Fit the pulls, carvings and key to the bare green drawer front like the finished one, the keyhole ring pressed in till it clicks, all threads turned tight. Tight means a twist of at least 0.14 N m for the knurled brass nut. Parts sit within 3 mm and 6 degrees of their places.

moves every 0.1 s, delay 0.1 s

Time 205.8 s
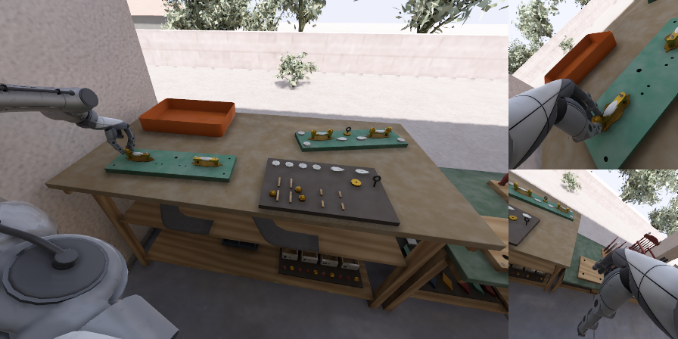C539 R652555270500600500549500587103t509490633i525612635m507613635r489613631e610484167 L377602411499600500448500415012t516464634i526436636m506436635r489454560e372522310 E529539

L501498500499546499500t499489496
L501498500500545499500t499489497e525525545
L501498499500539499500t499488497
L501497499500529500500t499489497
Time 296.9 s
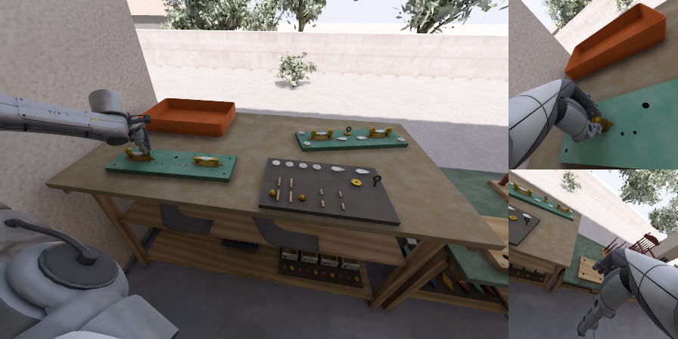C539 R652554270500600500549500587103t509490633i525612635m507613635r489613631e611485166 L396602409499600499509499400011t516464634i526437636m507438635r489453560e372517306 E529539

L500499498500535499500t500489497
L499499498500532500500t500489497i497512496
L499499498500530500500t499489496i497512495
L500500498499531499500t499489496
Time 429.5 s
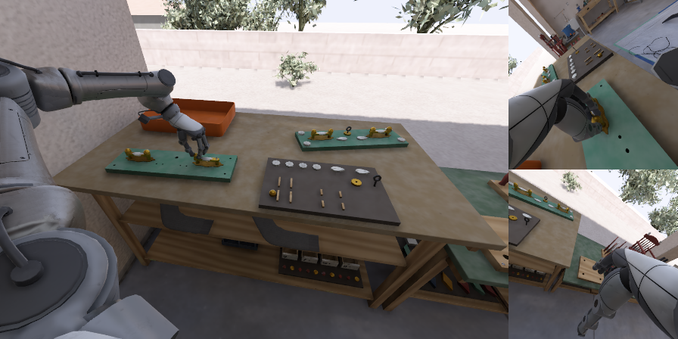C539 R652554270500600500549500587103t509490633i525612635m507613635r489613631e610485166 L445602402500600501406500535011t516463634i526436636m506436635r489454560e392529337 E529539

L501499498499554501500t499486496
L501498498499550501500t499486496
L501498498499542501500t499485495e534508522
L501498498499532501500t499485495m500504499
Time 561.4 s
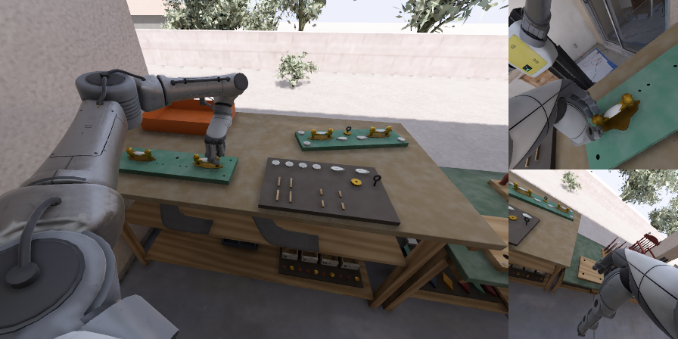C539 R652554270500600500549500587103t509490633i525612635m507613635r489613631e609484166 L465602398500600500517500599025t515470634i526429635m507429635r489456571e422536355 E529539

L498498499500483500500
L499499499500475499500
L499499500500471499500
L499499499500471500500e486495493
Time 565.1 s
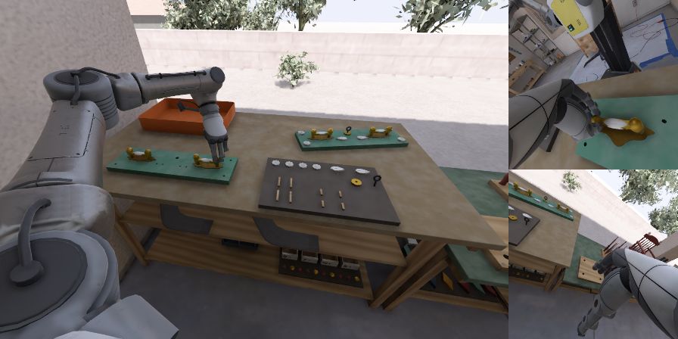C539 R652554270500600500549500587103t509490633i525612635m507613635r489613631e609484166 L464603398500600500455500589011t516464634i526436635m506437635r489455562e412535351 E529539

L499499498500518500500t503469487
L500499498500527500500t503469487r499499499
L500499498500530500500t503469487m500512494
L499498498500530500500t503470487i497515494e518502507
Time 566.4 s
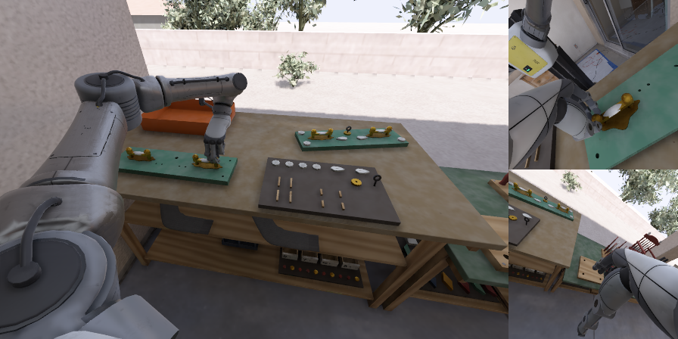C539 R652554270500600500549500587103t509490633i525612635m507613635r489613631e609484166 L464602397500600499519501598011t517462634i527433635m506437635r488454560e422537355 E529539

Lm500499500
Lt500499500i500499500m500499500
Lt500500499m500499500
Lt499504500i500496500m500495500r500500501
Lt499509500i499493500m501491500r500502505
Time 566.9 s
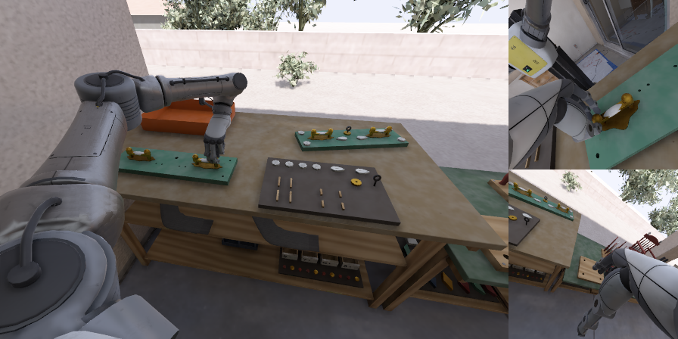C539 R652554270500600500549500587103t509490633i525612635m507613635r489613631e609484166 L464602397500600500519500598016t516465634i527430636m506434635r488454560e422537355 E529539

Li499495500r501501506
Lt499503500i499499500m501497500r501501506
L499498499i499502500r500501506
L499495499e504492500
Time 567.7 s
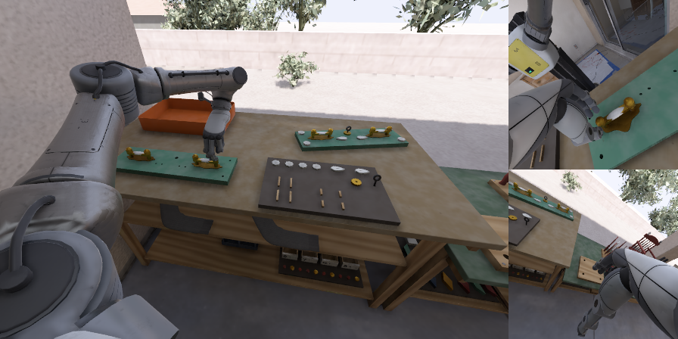C539 R652554270500600500549500587103t509490633i525612635m507613635r489613631e609484166 L464596397500600500519500598027t515471634i526427636m507428635r489457571e422532354 E529539

L500487499
L500493499
L500497499
hold
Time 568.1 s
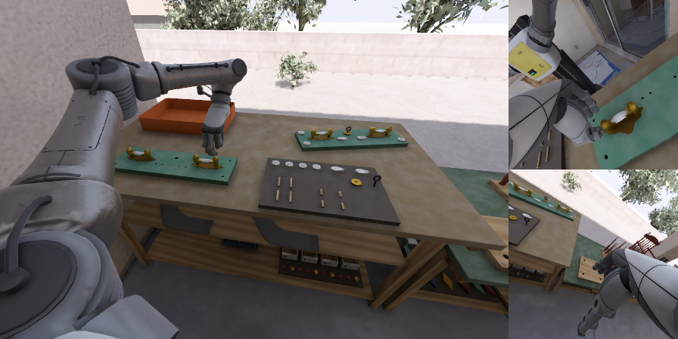C539 R652554270500600500549500587103t509490633i525612635m507613635r489613631e609484166 L464593397500600500519500598027t515471634i526427636m507428635r489457571e422530354 E529539

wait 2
Lt500501500i500498500m500501500
Lt498509502i498489502m499508496
Lt496523502i496475502m498520476
Lt495532500i496468499m499521459
Lt496529497i494474496m502512458
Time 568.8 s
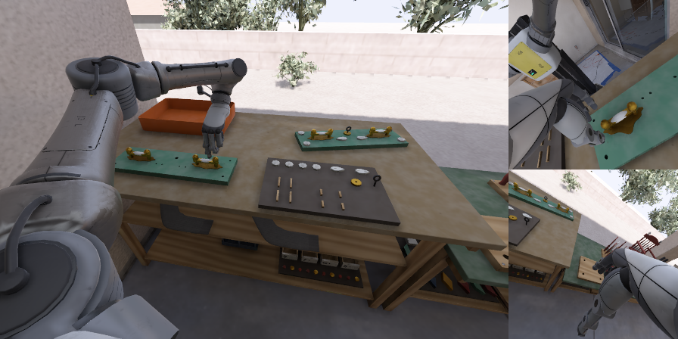C539 R652554270500600500549500587103t509490633i525612635m507613635r489613631e609484166 L464593397500600500519500598052t511493636i522402638m506449609r489457571e422530354 E529539

Li494486497m501504472
Lm500501489
Lm500501495
hold
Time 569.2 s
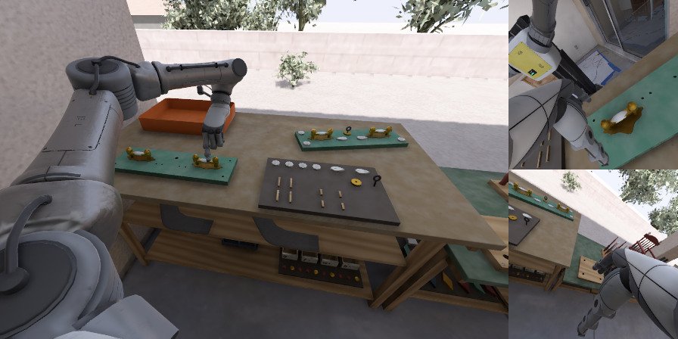C539 R652554270500600500549500587103t509490633i525612635m507613635r489613631e609484166 L464593397500600500519500598074t509510633i516388634m506453580r489457571e422530354 E529539

hold
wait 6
L503499500501496500500t501495501i500507501
L507499500501491500500t501491501i500511501
L511499500500482500500t502489501i500512501
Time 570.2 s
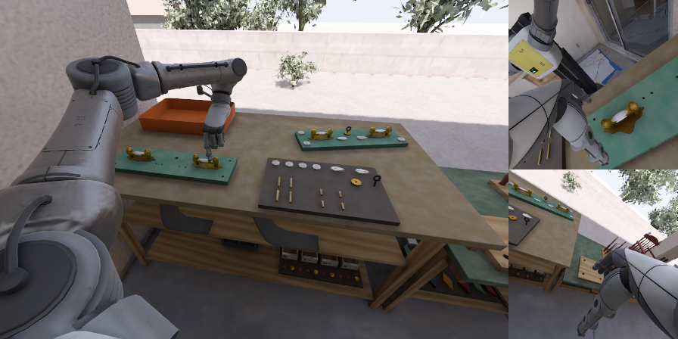C539 R652554270500600500549500587103t509490633i525612635m507613635r489613631e609484166 L466593398500600500513500599065t510505634i516395635m506453580r489457571e423530354 E529539

L514499501500474500500t502490500i500510500
L517499501500469500500t502490498i500510496e500498499
L518499501500466499500t502491495i500510492e496496498
L520498501500464499500t502491492i500510490e491497496
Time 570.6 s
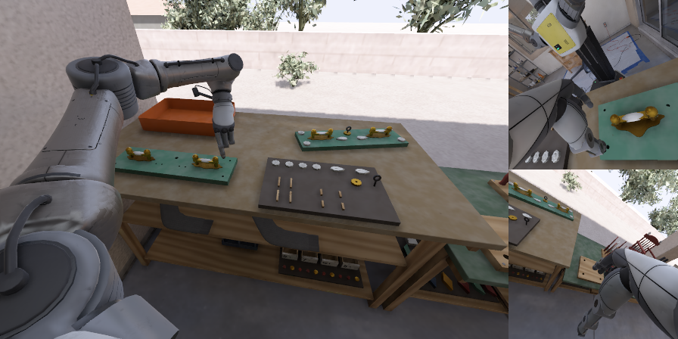C539 R652554270500600500549500587103t509490633i525612635m507613635r489613631e609484166 L473593398499600500470500595043t512491632i516411631m506453580r489457571e422529354 E529539

L519498501500463499500t502491490i500509492e487496495
L519499501501463499500t502491493i500509496e484494493
L519499501501464499500t502491497i500504499e482494491
L520499501501464499500i500504500e482494491
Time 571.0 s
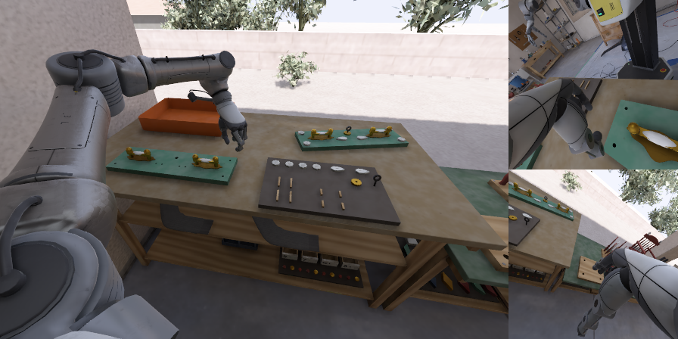C539 R652554270500600500549500587103t509490633i525612635m507613635r489613631e609484166 L482593399499600500425499566026t515479623i517421624m506453580r489457571e416527351 E529539

L519498501501463499500t499500503i501505499m500500499r500500499e482491490
L519499501501463499500t499506502i500501500m501500500r500499500e484489489
L519499501501464499500t500503499m500500501e488488490
L520499501501464499500t501499497m500500501r500500501e491486491
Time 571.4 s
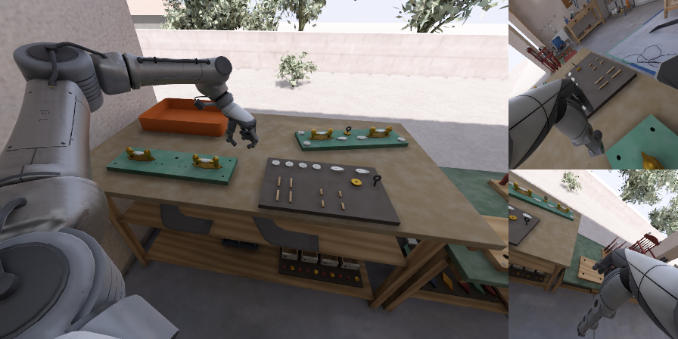C539 R652554270500600500549500587103t509490633i525612635m507613635r489613631e610484166 L490593400499600500402499518027t514481624i517424623m507453580r489456571e409522346 E529539

L520498502501463499500t501497498e495483492
L520499501501464499500t501496499e501481494
L519500501502465500500t500494499i501506498m500500499r500500499
L518500501502467500500t500499500i500501500m500501500r500500499
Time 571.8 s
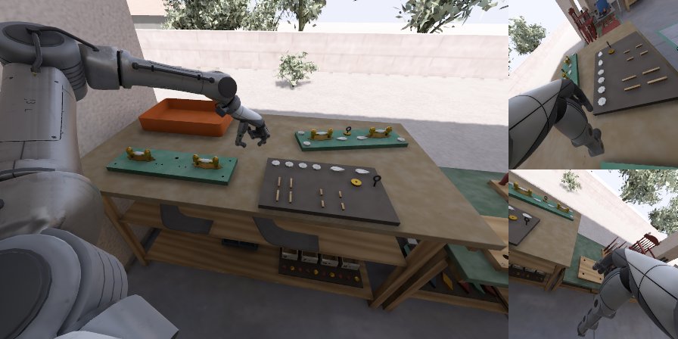C539 R652554270500600500549500587103t509490633i525612635m507613635r489613631e610484166 L499593402498600499406498466021t515476622i517424623m507453580r489457571e410514344 E529539

L518499499501468499500t500499500i500499500m500500501r500501500e510493502
L518501499501468499500m500500501r500500501e509504506
L519502501502466499500e515509511
L520503502502464499500
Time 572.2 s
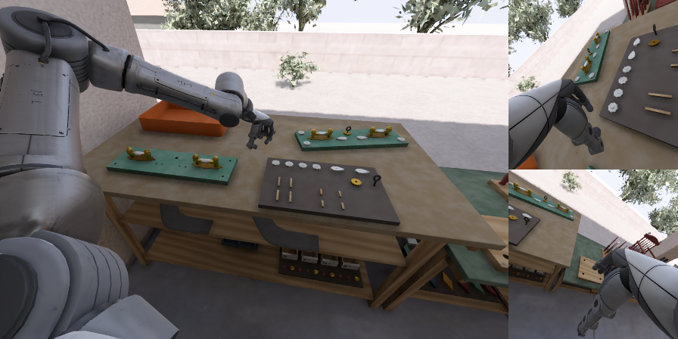C539 R652554270500600500549500587103t509490633i525612635m507613635r489613631e610484166 L507593402499600499433499426021t515475622i517424623m507453581r489457572e414514346 E529539

L520504501501464499500
L518507501501467500500
L514511501501473500500
L509513500501482500500e526505509
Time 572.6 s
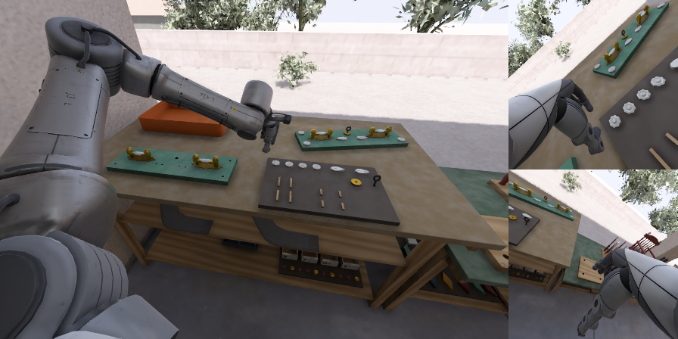C539 R652555270500600500549500587103t509490633i525612635m507613635r489613631e609484166 L514597403500600500475500403021t515475622i517424623m507453581r489457572e426517352 E529539

L503514499
L500510499
hold
L499501499
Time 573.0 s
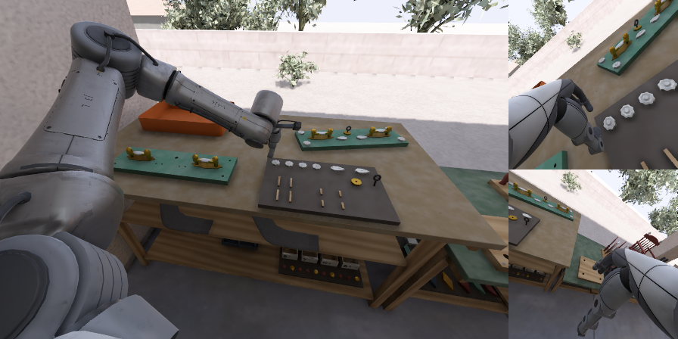C539 R652554270500600500549500587103t509490633i525612635m507613635r489613631e609484166 L515601403500600500481500402021t516475622i517424623m507453581r489457572e430518353 E529539

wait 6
L499499500
hold
L501501499
L506505498500499500500
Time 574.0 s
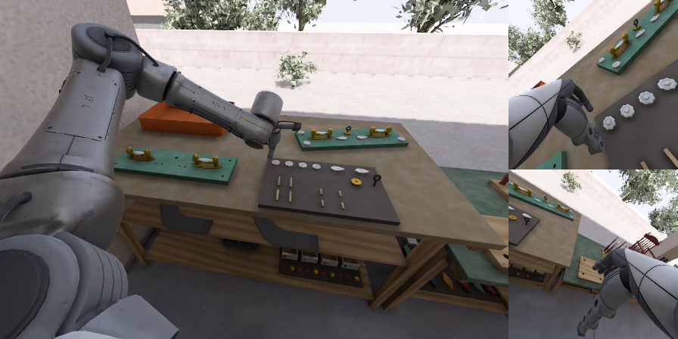C539 R652554270500600500549500587103t509490633i525612635m507613635r489613631e609484166 L515601403500600500481500402021t515475622i517424623m507453581r489457572e430518353 E529539

L508512497
L507521497500499500500
L504523498
L501518499
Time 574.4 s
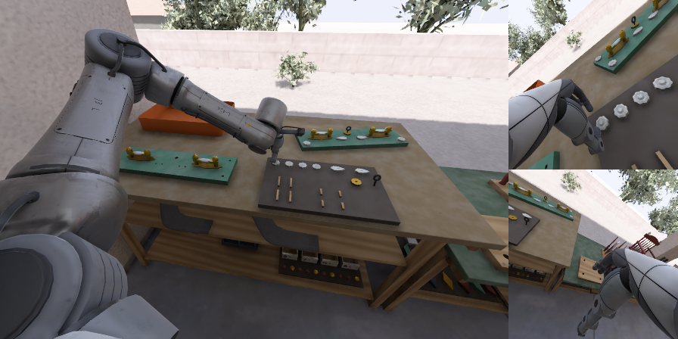C539 R652554270500600500549500587103t509490633i525612635m507613635r489613631e609484166 L518608402500600500483500402021t515475622i517424623m507453581r489457572e434523356 E529539

L500510499
L499504499
hold
hold
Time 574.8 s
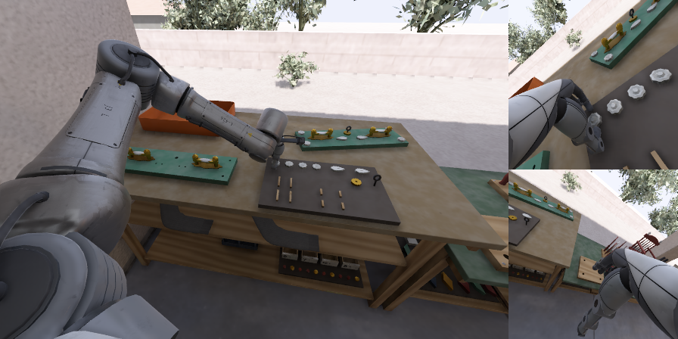C539 R652554270500600500549500587103t509490633i525612635m507613635r489613631e609484166 L519612402500600500483500402021t515475622i517424623m507453581r489457572e434525356 E529539

hold
Lt500497500i500503500
Lt501495500i501504500
Li501504500
Lt500496500i500504500
Lt501496500i500504500
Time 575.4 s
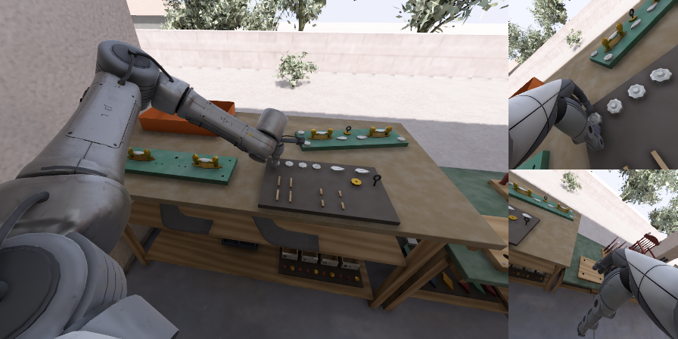C539 R652554270500600500549500587103t509490633i525612635m507613635r489613631e609484166 L519612402500600500483500402014t516471622i518428623m507453581r489457572e434525356 E529539

Lt501496500i500504500
Lt499500500i500501500
L499500500t500498500i501503499m500500498r500500498
Lt500496499i501504498m500500496r500500497
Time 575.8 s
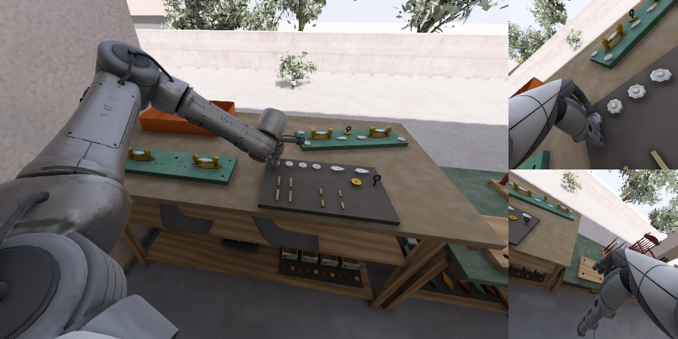C539 R652554270500600500549500587103t509490633i525612635m507613635r489613631e609484166 L519612402500600500483500402011t517469622i518430624m507453580r489457571e434525356 E529539

Lt500495499i500505498r500500497
Lt500495499i500504499m500500497r500500497
Lt500495499m500500497r500500497
Lt500495499m500500497r500500497
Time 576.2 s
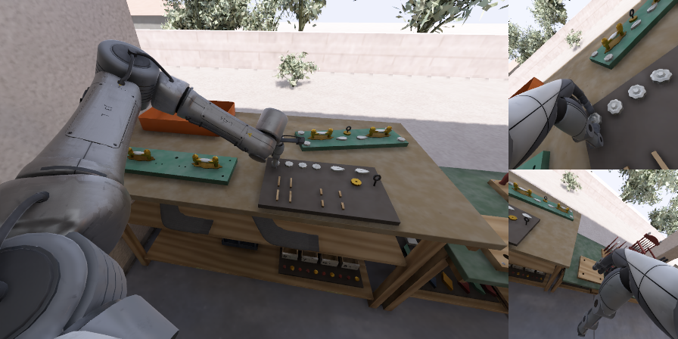C539 R652554270500600500549500587103t509490633i525612635m507613635r489613631e609484166 L519612402500600500483500402011t517468622i518430623m507453575r489456567e434525356 E529539

Lt500495499m500500497r500499497
L499499499
L499495499e504496500
L499491500t500495499m500499499r500499499e503493499
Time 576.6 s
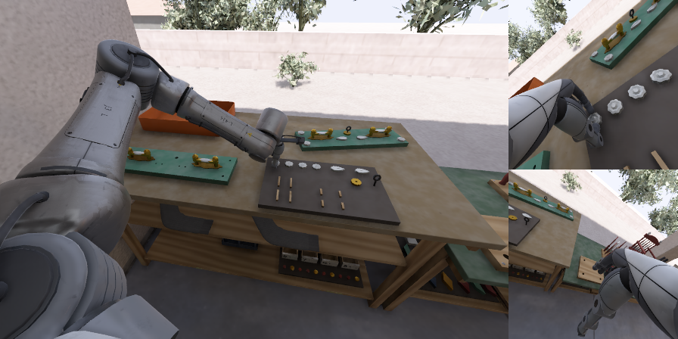C539 R652554270500600500549500587103t509490633i525612635m507613635r489613631e609484166 L519611402500600500483500402010t517468622i518430623m507453573r489455564e434524356 E529539

L500488499t500497499i500503499
L499486499t500498499
L499483499t500498499m500500501r500500501
L499486499t500498499
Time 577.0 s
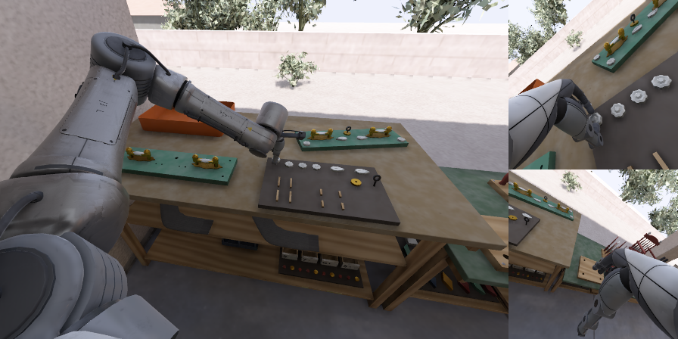C539 R652554270500600500549500587103t509490633i525612635m507613635r489613631e609484166 L519606402500600500483500402011t517468622i518430623m507452572r489455564e433521355 E529539

L500491499
hold
L499499500
hold
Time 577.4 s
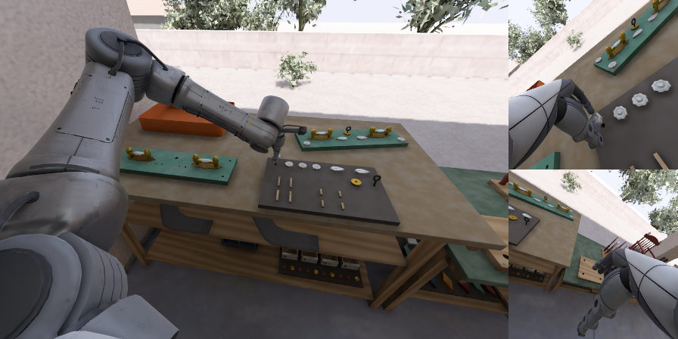C539 R652554270500600500549500587103t509490633i525612635m507613635r489613631e609484166 L519604402500600500483500402011t517468622i518430623m507452573r489455564e433520355 E529539

hold
hold
L499492499
L498484500
L488475501
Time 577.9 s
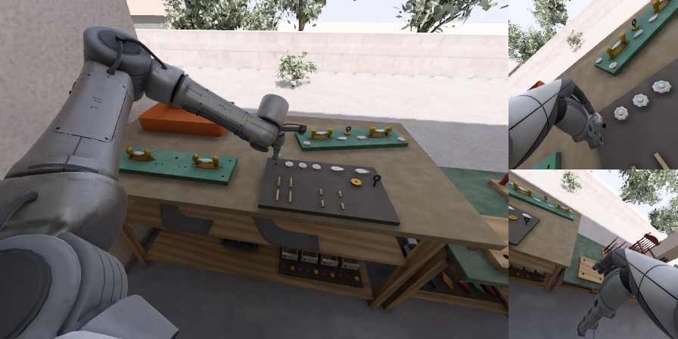C539 R652554270500600500549500587103t509490633i525612635m507613635r489613631e609484166 L519601402500600500483500402011t517468622i518430623m507452573r489455564e432518354 E529539

L475471503e478484489
L460476505501499500500e467487485
L449485507e459495483
L444493509t500497499e455502482
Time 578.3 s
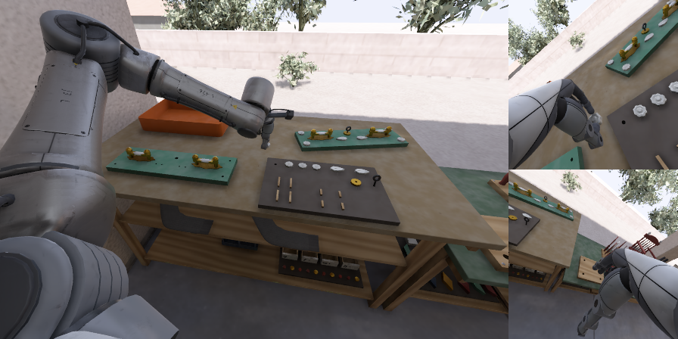C539 R652554270500600500549500587103t509490633i525612635m507613635r489613631e609484166 L503591405500600501483501401011t517468622i518430623m507452573r489455564e418513348 E529539

L443497509500500500500e457504481
L443500508i501504499e459505479
L443500508501499500500t500496499m500500499r500500499e462505478
L443499508t500495499i501505498m500500498e465505477
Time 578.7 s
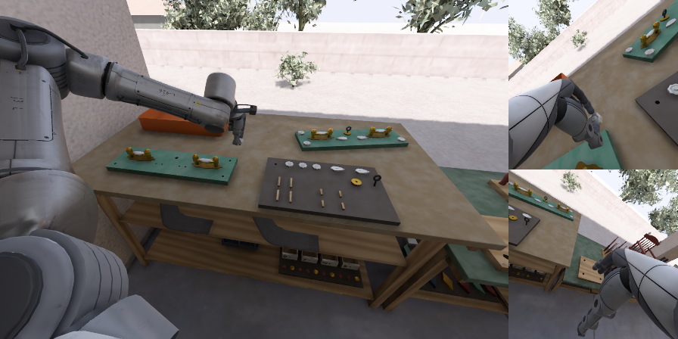C539 R652554270500600500549500587103t509490633i525612635m507613635r489613631e610485166 L479591409500600502484502401011t517468622i518430624m507452573r489455564e400516338 E529539

L444499508t500494499i501506498m500500497r500499498e467505476
L444499509t500494499r500499497e470506476
L444499508500499499500t500493498i501507497m500499498e473506476
L444499508501499499500t500493498i501508497m500499498e475506476
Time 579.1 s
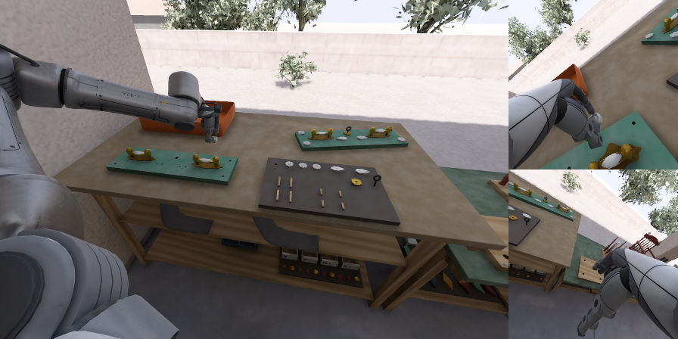C539 R652554270500600500549500587103t509490633i525612635m507613635r489613631e610485166 L455591413501600502484502401010t517468622i518430624m507452569r489454561e386518327 E529539

L443499508t500493498e477507477
L444499508e481505479
L444499508501499500500
L445499508
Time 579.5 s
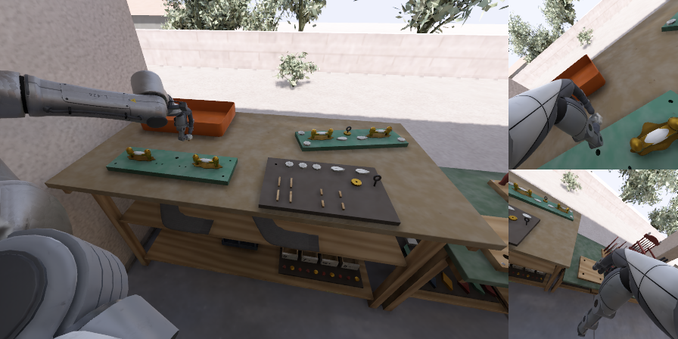C539 R652554270500600500549500587103t509490633i525612635m507613635r489613631e610485166 L431591417502600503485503401011t517468622i518431624m507451568r489454561e377520318 E529539

L444499508
L444499508501500500500
L444499508
L444499507501499500500
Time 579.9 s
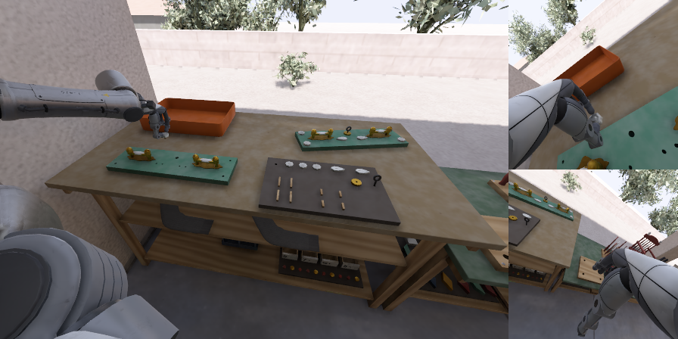C539 R652554270500600500549500587103t509490633i525612635m507613635r489613631e610485166 L407591421503600504485504401011t517468622i518431624m507451568r489454561e373522312 E529539

L445498508
L444501508
L446506508501500500500
L452516507
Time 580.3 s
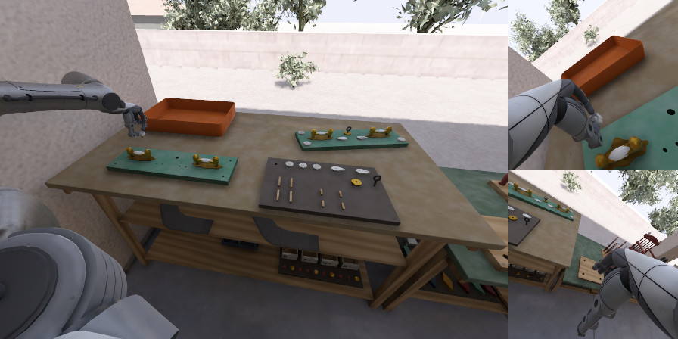C539 R652554270500600500549500587103t509490633i525612635m507613635r489613631e610485166 L383593424503600505486505401011t517468622i518431624m507451568r489454561e373522312 E529539

L460525505
L476527503501499501500
L490524500
L498517499
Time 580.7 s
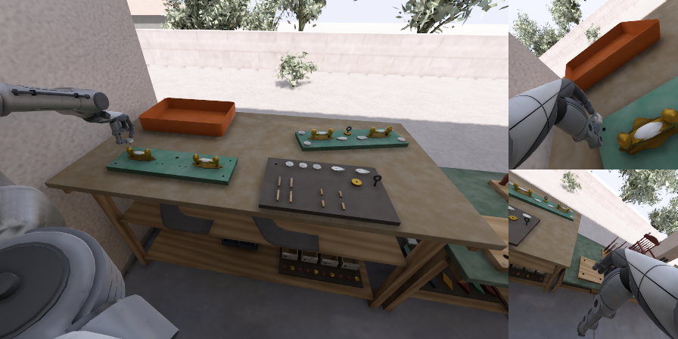C539 R652554270500600500549500587103t509490633i525612635m507613635r489613631e610485166 L372604426503600506487506401011t517468622i518431624m507451568r489454561e376524317 E529539

L500509498t500495498i501505498
L501504499t500496499i500504499m500501502r500500501
Lm500501503r500501502
Lm500501503r500501503
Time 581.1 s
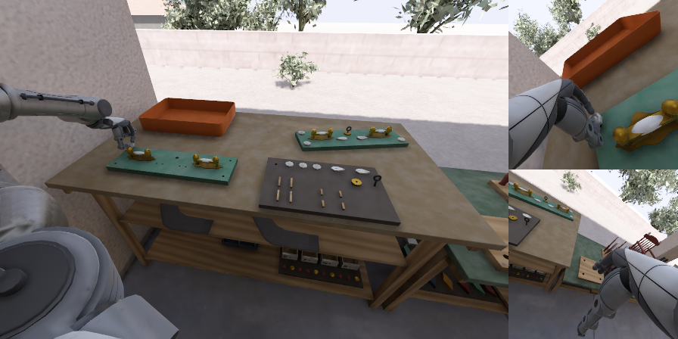C539 R652554270500600500549500587103t509490633i525612635m507613635r489613631e610485166 L372607426503600506487506401010t517468622i518431624m507452570r489454562e377524319 E529539

L500499498m500500503
hold
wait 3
L501498499
L501497499
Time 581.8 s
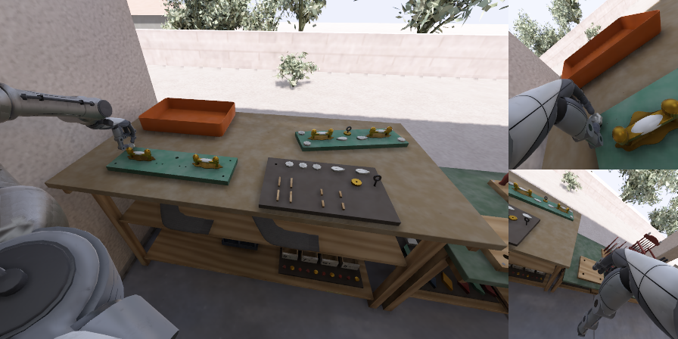C539 R652554270500600500549500587103t509490633i525612635m507613635r489613631e610485166 L372607426503600506487506401010t517468622i518431624m507452573r489455564e377524319 E529539

hold
hold
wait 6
L500499497
L500499496
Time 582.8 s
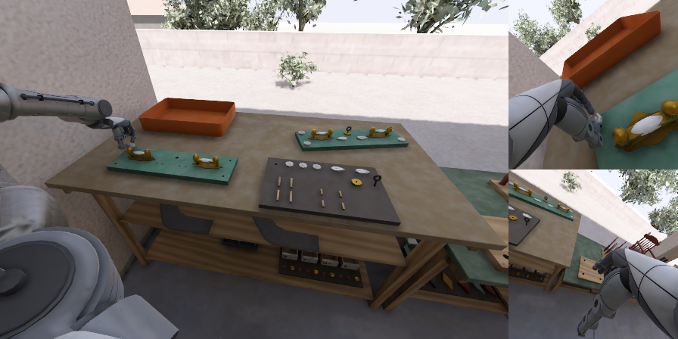C539 R652554270500600500549500587103t509490633i525612635m507613635r489613631e610485166 L372607426503600506487506401010t517468622i518431624m507452573r489455564e377524318 E529539

L500498496501500500500
L500498497
hold
hold
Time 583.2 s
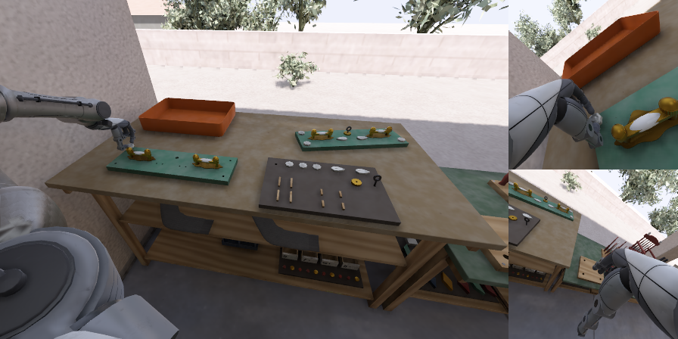C539 R652554270500600500549500587103t509490633i525612635m507613635r489613631e610485166 L371607425503600507487507401010t517468622i518431624m507452573r489455564e376524317 E529539

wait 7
L500499499
hold
L500499499
L500500499
L500502498
L500503498
